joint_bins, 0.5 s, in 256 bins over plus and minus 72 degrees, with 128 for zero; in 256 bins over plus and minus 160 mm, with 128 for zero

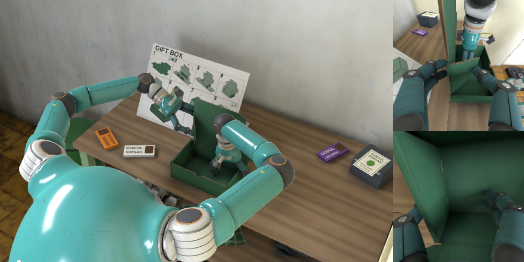R joints 104 41 -80 81 81 -85 -26, 569 -90 786, 6 -11 -99, 1 99 -11, 100, tips 0 -59 146, 12 57 147, -12 58 147. L joints 87 59 -57 77 138 -59 17, 599 71 919, 1 -89 -46, -100 0 -1, 46, tips 0 33 145, 12 -29 147, -12 -29 147. Torso joints 395. Base. Camera -532 -623 2032, 65 40 -65, 52 -85 0

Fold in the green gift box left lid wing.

128 128 128 128 128 128 128 212 128 128 128 128 128 128 128 128 128 126 124 131 124 130 128 124 75 128 128 128 128 133 128 128 132 128 128 128 128 128
